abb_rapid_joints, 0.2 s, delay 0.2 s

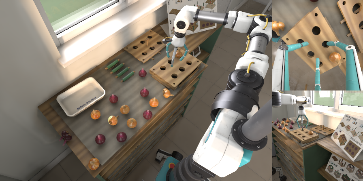R joints 79 91 -82 102 -91 85 -92, 395 -496 105, 0 -1 -100, 22 -98 1, 78, tips 0 -46 200, 39 23 199, -39 23 199. Torso joints 365. Base. Camera 136 308 969, 32 -46 -83, -83 -56 -1
MoveAbsJ [78.7,91.4,-82.1,102.1,-91.5,84.9,-91.9], vmax, fine, tool0;
g_MoveTo 78.1;
Set_thumb [0.0,-45.6,199.8];
Set_index [39.4,22.7,199.2];
Set_middle [-39.2,22.7,199.3];
Set_torso [364.9];
Set_base [0.0,0.0,0.0];

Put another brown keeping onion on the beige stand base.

MoveAbsJ [77.5,85.4,-79.9,115.0,-92.9,87.0,-54.6], vmax, fine, tool0;
g_MoveTo 78.6;
Set_thumb [0.0,-45.5,199.9];
Set_index [39.1,22.4,199.1];
Set_middle [-39.6,22.3,199.3];
Set_base [0.0,-0.1,0.0];
